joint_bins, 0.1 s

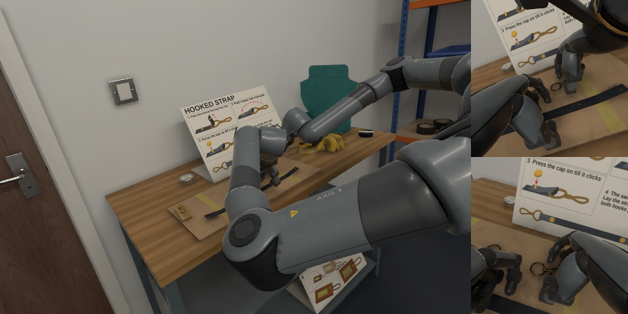R joints 75 54 -89 103 47 -47 108, 649 -49 20, 0 41 -91, 96 -24 -11, 13, tips 17 25 108, 26 64 109, 6 43 75, -13 40 67. L joints 49 44 -45 98 -133 67 -122, 584 11 31, -4 -29 -96, -100 4 4, 19, tips 17 -22 107, 26 -71 109, 6 -44 75, -13 -40 67. Torso joints 593. Base. Camera 94 592 456, 67 -63 -39, -72 -68 -14

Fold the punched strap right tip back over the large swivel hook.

127 127 128 127 127 128 128 23 128 129 128 128 128 128 128 128 128 128 129 128 128 126 126 124 126 126 128 50 128 128 128 128 128 128 128 128 128 128 128 128 128 128 128 128
